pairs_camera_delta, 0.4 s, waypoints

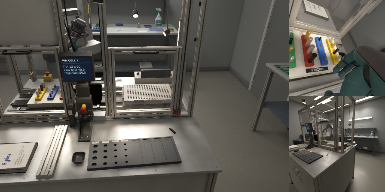R -504 -272 1615, -2 88 48, -62 36 -69, 40, tips 15 20 122, 21 75 123, 4 75 123, -12 76 119, -27 77 107. Base. Camera 1718, 2 -87 -49

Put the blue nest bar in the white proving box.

position x=+1 y=-1 z=+1 rotation rx=+0.3 ry=+0.1 rz=-0.1 grip=-1 thumb thumb_x=+0 thumb_y=+0 thumb_z=+0 index index_x=+0 index_y=+1 index_z=+0 middle middle_x=+0 middle_y=+1 middle_z=+0 ring ring_x=+0 ring_y=+0 ring_z=+0 little little_x=+0 little_y=+0 little_z=+0 | base forward=+0 left=+0 turn_left=+0.0
